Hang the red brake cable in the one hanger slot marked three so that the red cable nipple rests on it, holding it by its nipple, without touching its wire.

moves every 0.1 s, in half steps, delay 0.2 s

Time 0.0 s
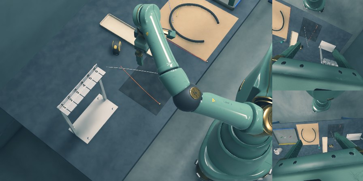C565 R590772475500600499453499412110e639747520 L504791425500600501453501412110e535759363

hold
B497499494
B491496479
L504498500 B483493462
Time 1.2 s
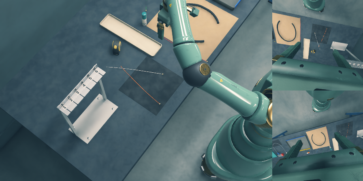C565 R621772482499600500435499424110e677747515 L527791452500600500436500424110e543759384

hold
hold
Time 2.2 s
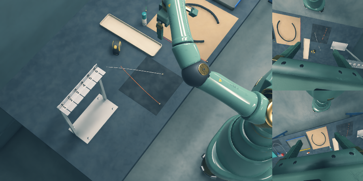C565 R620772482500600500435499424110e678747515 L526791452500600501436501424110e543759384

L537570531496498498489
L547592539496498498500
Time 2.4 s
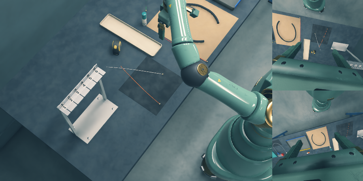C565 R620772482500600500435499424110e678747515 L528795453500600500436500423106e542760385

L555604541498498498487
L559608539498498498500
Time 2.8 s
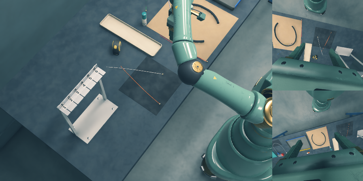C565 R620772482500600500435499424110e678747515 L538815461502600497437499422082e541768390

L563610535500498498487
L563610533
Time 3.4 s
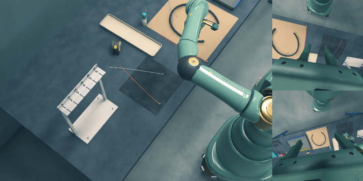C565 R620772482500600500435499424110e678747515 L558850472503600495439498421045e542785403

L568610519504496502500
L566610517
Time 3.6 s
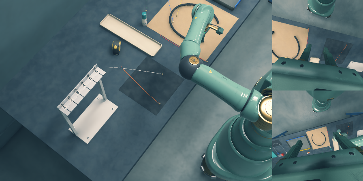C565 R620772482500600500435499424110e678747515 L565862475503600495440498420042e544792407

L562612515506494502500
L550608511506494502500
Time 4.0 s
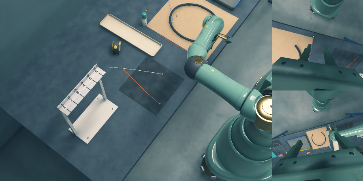C565 R620772482500600500435499424110e678747515 L579886478502600497443499418042e550807415

L514568502504496502500
L504546500
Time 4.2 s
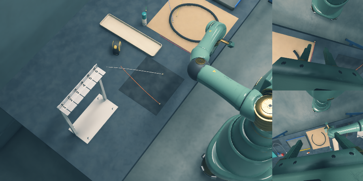C565 R620772482500600500435499424110e678747515 L582896478501600498445499417042e554814416

L500530498502498502500
hold
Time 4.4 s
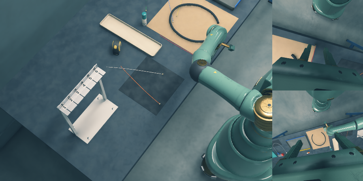C565 R620772482500600500435499424110e678747515 L583903479501600499446500416042e557819417

L500504500
hold
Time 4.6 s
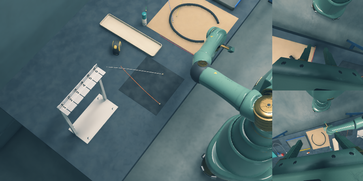C565 R620772482500600500435499424110e678747515 L583905479501600500446500416042e558821417

hold
L500504504500500500497
L498510506
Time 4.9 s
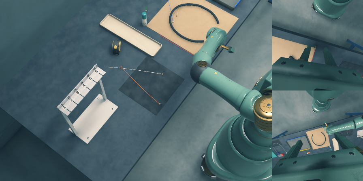C565 R620772482500600500435499424110e678747515 L583905479500600500446500416042e558822417

L498518508500500500490
L498524508500500502482
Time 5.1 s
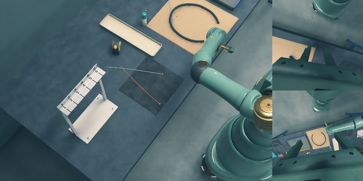C565 R620772482500600500435499424110e678747515 L583906479500600500446500416039e558822417

L500528506
L500526504502500500497
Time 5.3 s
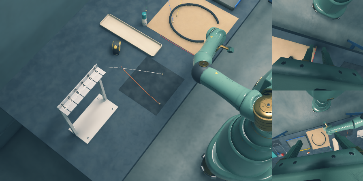C565 R620772482500600500435499424110e678747515 L583908480500600500446500416029e559823418

L500522500
L500516498
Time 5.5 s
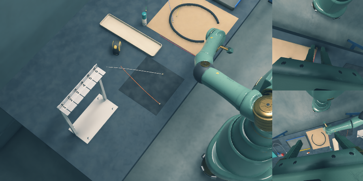C565 R620772482500600500435499424110e678747515 L583911481500600500446500416021e562825419

L500510500
L500506500
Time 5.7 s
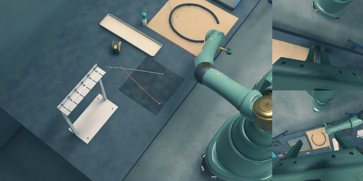C565 R620772482500600500435499424110e678747515 L583913481500600500446500416018e562827418

hold
hold
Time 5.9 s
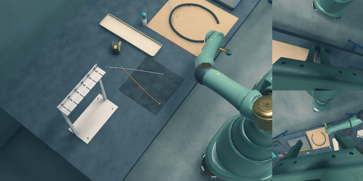C565 R620772482500600500435499424110e678747515 L583915481500600500446500416018e563828418

L500500500500500500482
hold
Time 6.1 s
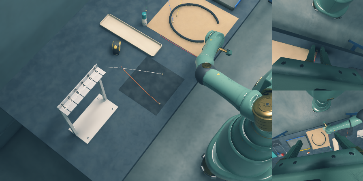C565 R620772482500600500435499424110e678747515 L583915481500600500446500416018e563828418

hold
hold
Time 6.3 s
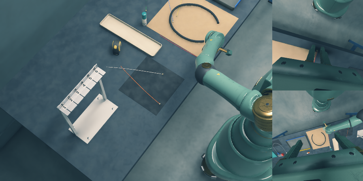C565 R620772482500600500435499424110e678747515 L583915481500600500446500416006e563828418

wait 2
L502492500
L502482498498502500500
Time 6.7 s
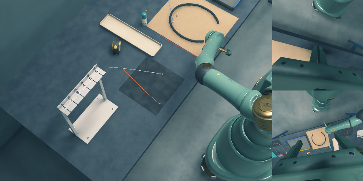C565 R620772482500600500435499424110e678747515 L583915481500600500446500416005e563828418

L500464498
L500446500498500498500
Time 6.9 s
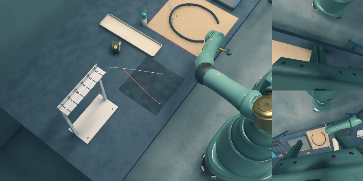C565 R620772482500600500435499424110e678747515 L583914481500600500446500416005e563828418

L500426500498500496500
L500410500498498494500
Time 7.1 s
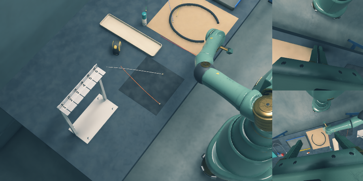C565 R620772482500600500435499424110e678747515 L583910481500600500445500416005e562826418

L492398496504492488500e454436481
L480392490508486482500
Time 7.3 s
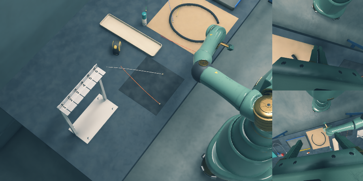C565 R620772482500600500435499424110e678747515 L583901481502600499445500416005e559822418

L460402483514478478500
L446418477518470476500
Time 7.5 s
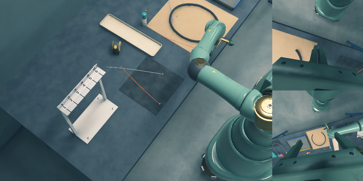C565 R621772482499600499435499424110e678747515 L582890481506600502449505414005e554815416

L437436473521464474500
L433446471521460474500
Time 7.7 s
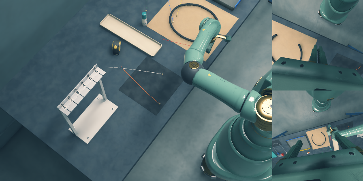C565 R620772482499600499435499424110e678747515 L577880479514599508457514411005e547809410

L429452469522460476500
L427452467522460478500
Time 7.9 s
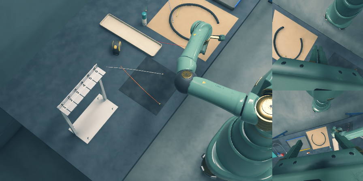C565 R620772482500600499435499424110e678747515 L570874476521596518471524407005e540807400

L425454466522460478500
L423456464522460478500
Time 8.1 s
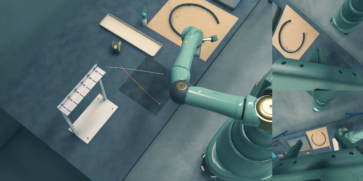C565 R620772482500600499435499424110e678747515 L563869473526592529487533407005e535807389

L421458462522462478500
L421458460522462480500
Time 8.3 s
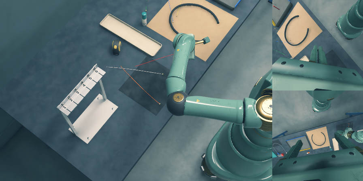C565 R620772482500600499435499424110e678747515 L555864469528587540504541409005e532807378

L419458458522460480500
L419458458522460480500
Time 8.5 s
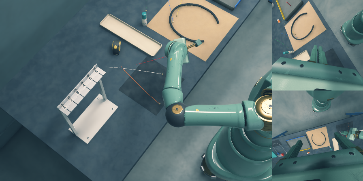C565 R620772482500600499435499424110e678747515 L546859465528581551520547414005e531808367

L419460456522460480500
L417460454520462482500
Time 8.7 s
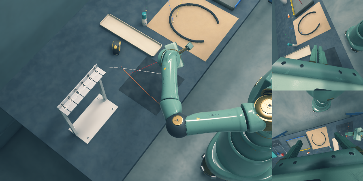C565 R620772482500600499435499424110e678747515 L537855460526575561536551422005e531808357

L417460454520462482500
L417460452522462482500
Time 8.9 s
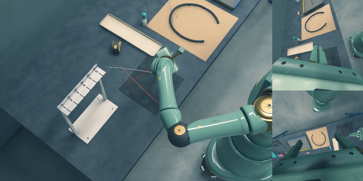C565 R620772482500600499435499424110e678747515 L529851456521568570551554433005e532808348

L415460450522460482500
L415462446522460482500
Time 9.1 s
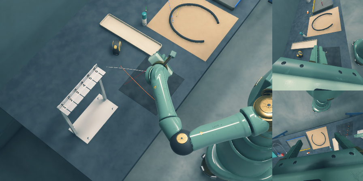C565 R620772482500600499435499424110e678747515 L520846451516561577563554444005e534808341

L415464446522462482500
L415464444522462482500
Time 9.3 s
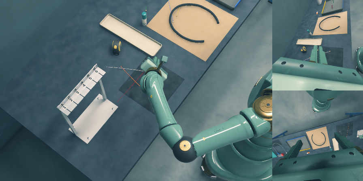C565 R620772482500600499435499424110e678747515 L510842445508554584574553459005e536808335

L413464442520462482500
L413464442522462482500
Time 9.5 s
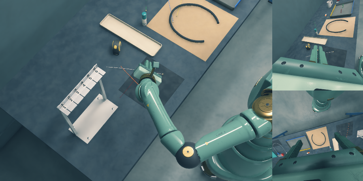C565 R620772482500600500435499424110e678747515 L501838439500547588582550474005e538807329

L413466440522462482500
L413468438522462482500
